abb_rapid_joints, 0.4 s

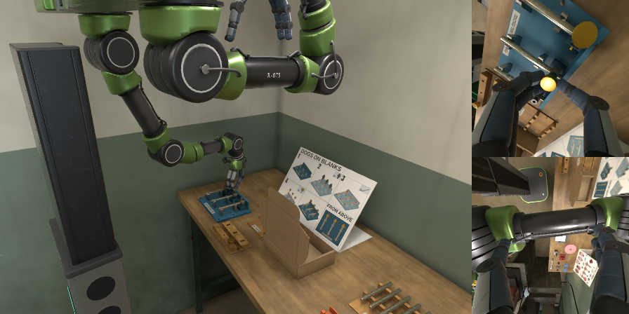R joints 0 78 130 0 112 0, 261 -219 1630, 0 0 -100, 100 0 0, 126, tips 0 -75 146, 12 74 147, -12 74 147. L joints 9 17 70 -5 -61 -170, 581 298 941, -22 -7 -97, 93 30 -23, 17, tips 0 18 145, 12 -17 147, -12 -15 146. Torso joints 835. Base. Camera -189 -737 1642, 55 74 -39, 80 -60 0
T_ROB_R: MoveAbsJ [-0.3,77.8,130.4,-0.3,112.0,0.1], vmax, fine, tool0;
T_ROB_R: g_MoveTo 126.1;
T_ROB_R: Set_thumb [0.0,-74.8,145.6];
T_ROB_R: Set_index [11.5,73.6,146.7];
T_ROB_R: Set_middle [-11.5,73.6,146.7];
T_ROB_L: MoveAbsJ [8.5,17.2,70.2,-4.7,-61.1,-169.6], vmax, fine, tool0;
T_ROB_L: g_MoveTo 17.1;
T_ROB_L: Set_thumb [0.0,17.9,144.9];
T_ROB_L: Set_index [11.5,-17.3,146.8];
T_ROB_L: Set_middle [-11.5,-15.4,146.5];
Set_torso [834.9];
Set_base [0.0,0.0,0.0];

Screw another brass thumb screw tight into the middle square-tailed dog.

T_ROB_R: MoveAbsJ [-0.4,77.8,130.4,-0.3,112.0,0.2], vmax, fine, tool0;
T_ROB_L: MoveAbsJ [8.2,17.3,69.8,-11.9,-63.2,-152.5], vmax, fine, tool0;
T_ROB_L: g_MoveTo 22.6;
T_ROB_L: Set_thumb [0.0,21.5,145.2];
T_ROB_L: Set_index [11.5,-20.8,147.1];
T_ROB_L: Set_middle [-11.5,-19.1,146.7];
Set_base [0.0,0.1,0.0];
